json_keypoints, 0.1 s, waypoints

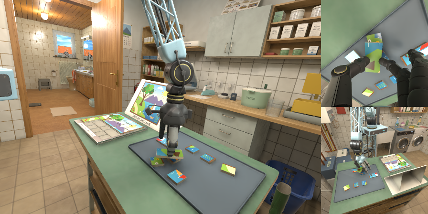R 491 -444 76, 0 0 -100, 85 53 0, 24, tips 0 -25 176, 30 97 176, 0 22 178, -30 94 176. Base. Camera 29 -651 363, 84 48 -26, 51 -86 8
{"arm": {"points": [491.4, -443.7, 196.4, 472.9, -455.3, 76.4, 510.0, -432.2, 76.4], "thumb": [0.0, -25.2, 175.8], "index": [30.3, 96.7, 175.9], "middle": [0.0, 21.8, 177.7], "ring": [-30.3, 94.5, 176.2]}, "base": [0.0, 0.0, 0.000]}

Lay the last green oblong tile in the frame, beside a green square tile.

{"arm": {"points": [504.7, -350.5, 199.0, 496.2, -362.8, 79.0, 512.6, -338.2, 79.0], "thumb": [0.0, -18.1, 173.0], "index": [30.3, 97.2, 175.7], "middle": [0.0, 10.0, 173.8], "ring": [-30.3, 95.3, 175.4]}, "base": [0.2, 0.0, 0.000]}
